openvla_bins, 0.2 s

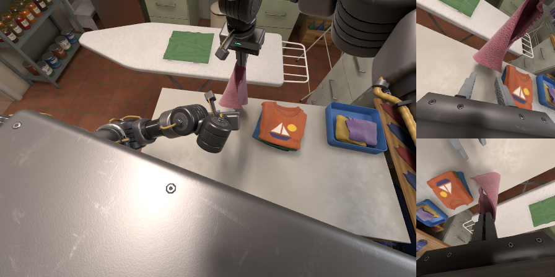R 109 -248 576, 20 22 95, -90 -35 27, 3. L 62 -90 636, 23 -38 90, 97 0 -25, 42. Base. Camera 1530, 0 -44 -90

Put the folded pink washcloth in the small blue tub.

128 128 128 130 129 137 0 138 125 129 123 127 104 104 128 128 128
